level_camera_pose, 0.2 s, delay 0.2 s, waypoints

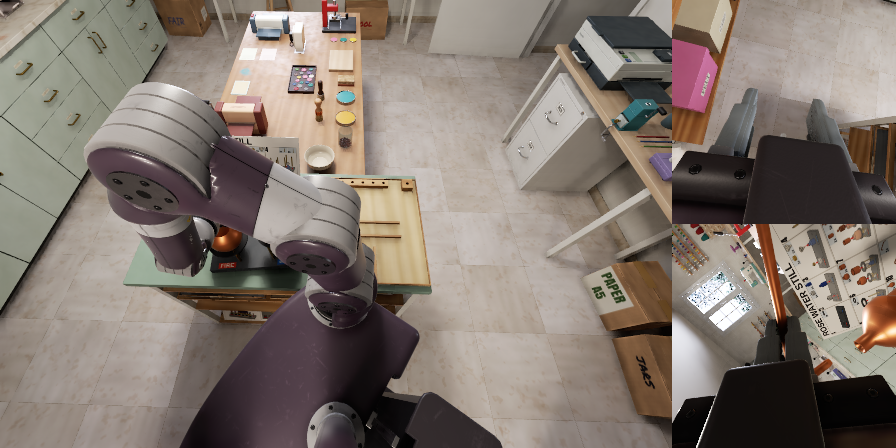R -260 510 397, -2 37 93, -37 86 -35, 9. L -563 632 -156, -70 71 0, -1 -1 100, 52. Base. Head -55 60. Camera 877, 0 86 50, 100 0 0
R435628349498537593463586465009 L359658211430571500499499600052 B500500500 E500500

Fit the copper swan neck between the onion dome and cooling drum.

R431635350495530595461587471000
